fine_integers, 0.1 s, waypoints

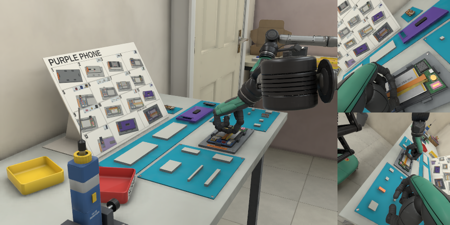R 510 -318 925, 0 -1 -100, -1 100 -1, 5, tips 18 32 106, 18 62 108, 6 43 74, -10 40 66, -21 39 60. L 537 9 870, 0 0 -100, -100 -9 0, 0, tips 17 -41 106, 21 -50 107, 6 -45 63, -10 -43 56, -22 -42 51. Base. Camera 216 945 1263, 46 -83 -31, -87 -49 1
50984,-31826,92548,141,-31385,97,485,1783,3241,10628,1789,6150,10782,634,4302,7375,-965,3996,6606,-2096,3887,5960,53695,943,86988,23148,-21237,-7,0,1731,-4057,10608,2066,-5005,10723,614,-4489,6256,-1010,-4275,5565,-2213,-4181,5083,0,0,0

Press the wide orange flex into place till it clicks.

51005,-31799,92492,98,-31372,-53,490,1810,3262,10667,1834,6079,10780,630,4317,7401,-974,4045,6513,-2073,3880,5965,53834,-973,86847,23161,-21238,3,22,1731,-4357,10408,1966,-4705,10523,614,-4589,6056,-1021,-4297,5535,-2213,-4281,4983,-3,0,5
